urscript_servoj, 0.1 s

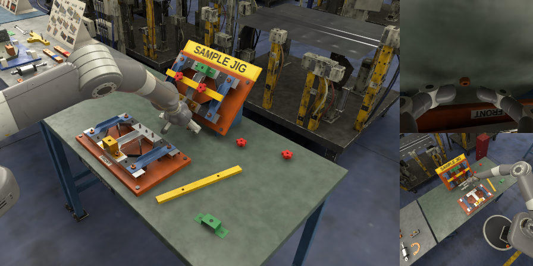R joints 49 67 39 81 -75 18 -51, 799 -279 25, 58 -5 -81, 29 95 15, 30, tips 0 -28 158, 30 124 157, 0 26 161, -30 125 157. Torso joints 838. Base. Camera -210 -727 812, 75 29 -60, 37 -93 1
servoj([0.8536, 1.1719, 0.6723, 1.4054, -1.3116, 0.3171, -0.8887])
rq_move(204)
set_thumb([0.000, -0.028, 0.158])
set_index([0.030, 0.124, 0.157])
set_middle([0.000, 0.026, 0.161])
set_ring([-0.030, 0.125, 0.157])
set_torso([0.838])
set_base([0.000, 0.000, 0.0000])

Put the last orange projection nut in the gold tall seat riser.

servoj([0.8486, 1.1852, 0.6690, 1.3920, -1.3126, 0.3057, -0.8841])
rq_move(205)
set_middle([0.000, 0.026, 0.160])
set_base([0.000, 0.000, 0.0005])
